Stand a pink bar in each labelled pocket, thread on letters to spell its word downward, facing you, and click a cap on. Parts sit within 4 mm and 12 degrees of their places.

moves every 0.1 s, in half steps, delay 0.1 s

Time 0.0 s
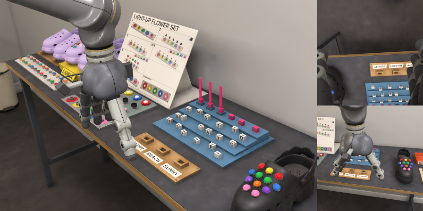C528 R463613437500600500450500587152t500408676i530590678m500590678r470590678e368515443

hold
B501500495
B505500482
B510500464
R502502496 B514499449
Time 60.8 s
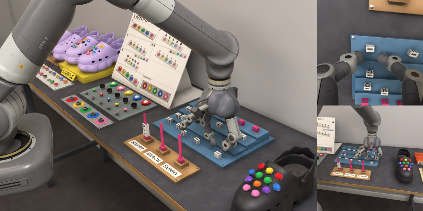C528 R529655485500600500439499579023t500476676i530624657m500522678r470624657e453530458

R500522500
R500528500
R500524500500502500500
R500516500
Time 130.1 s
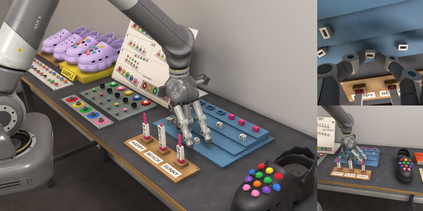C528 R504657517500600500539500408014t500480676i530618663m500517678r470618663e436523486

R425430484500480500500i500499501r500496503
R421430483500478500500i500494504r500497502
R421432483500480502500i500495504
R425436482500482502500i500498501
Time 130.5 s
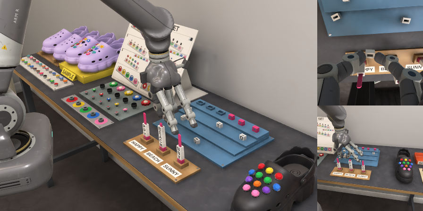C528 R489642514501600501551500414014t500480676i530616665m500517678r470612667e419513476

R443450485500488502500i500498501
R461466490498494502500
R482484497
R494496500
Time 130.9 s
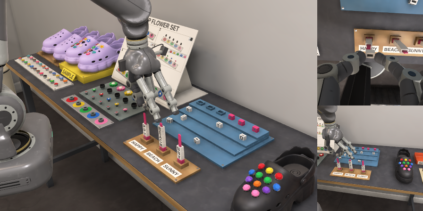C528 R476631511501600501559500419014t500480676i530611667m500517678r470611667e404508467

hold
R500500500
hold
R500508500500502500500
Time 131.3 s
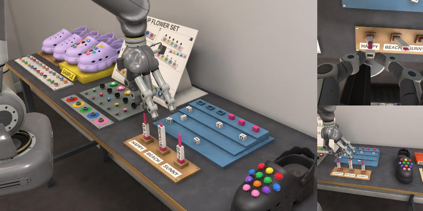C528 R475631511500600501559500420014t500480676i530611668m500517678r470611667e404508467

R500518502498504498500
R498522502
R498518500
R500516498
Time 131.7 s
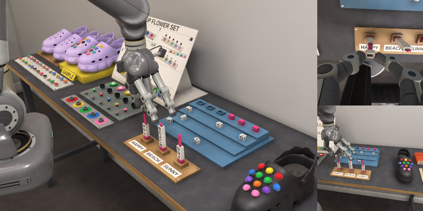C528 R475634511501600499558499419014t500480676i530611668m500517678r470611667e405509468

R502518498
R502534500
R500548502
R498540502
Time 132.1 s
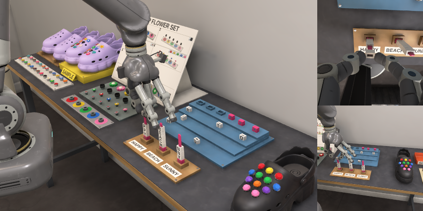C528 R475639511501600499558499418014t500480676i530611668m500517678r470611667e408509470

R498522500
hold
hold
hold
